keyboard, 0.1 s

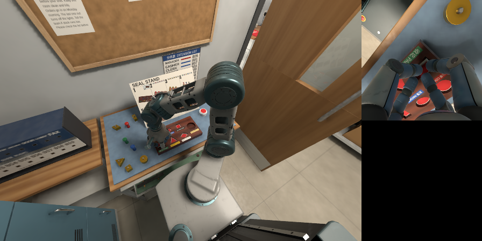R -114 624 325, 0 100 0, -45 -1 89, 4, tips 0 -11 155, 24 0 156, 0 11 155, -24 0 156. Base. Head -26 52. Camera 694, 0 79 61, 100 0 0

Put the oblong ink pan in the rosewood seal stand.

> f2 x4
